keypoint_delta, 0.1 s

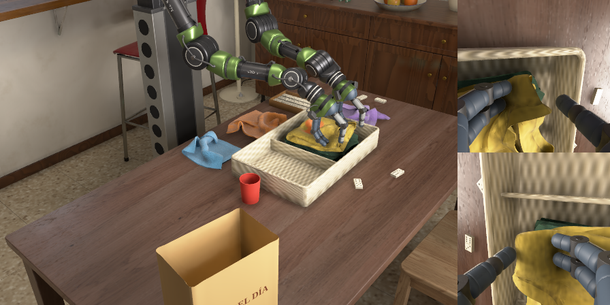R 308 776 1370, 28 93 -25, -79 37 50, 39, tips 0 -28 145, 12 28 146, -12 28 146. L 397 775 1479, 29 93 -23, 63 -37 -68, 52, tips 0 33 145, 12 -32 147, -12 -39 148. Base. Camera 864, -2 51 86, 100 4 0

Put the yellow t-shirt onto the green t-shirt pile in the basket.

R502472498500498500500499500t500500500i500500500m500500500 L501473499505497497500501503t500500500i500500500m500499500 B500500500
